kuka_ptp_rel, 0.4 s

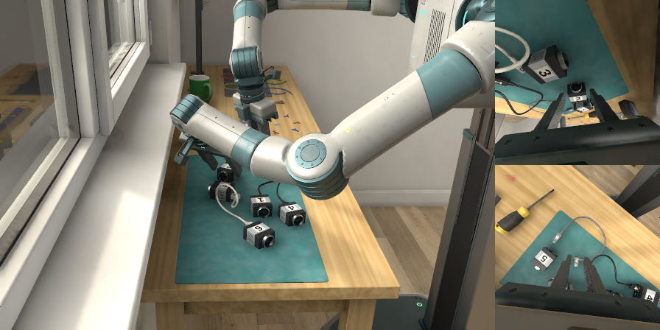R joints 89 22 -112 106 -86 77 -129, 484 -95 66, -21 -13 -97, -52 86 0, 30. L joints 53 13 -59 73 87 -84 -72, 584 -70 35, -32 -56 -77, 87 -50 0, 62. Torso joints 749. Base. Camera 606 1150 611, -6 -91 -42, -100 5 3

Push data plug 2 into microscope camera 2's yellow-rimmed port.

R: PTP_REL {A1 -2.57, A2 -0.57, A3 -1.06, A4 -1.70, A5 -2.35, A6 -1.54, A7 0.22}
L: PTP_REL {A1 -0.85, A2 -0.47, A3 -0.28, A4 -1.52, A5 -0.58, A6 0.82, A7 -1.50}
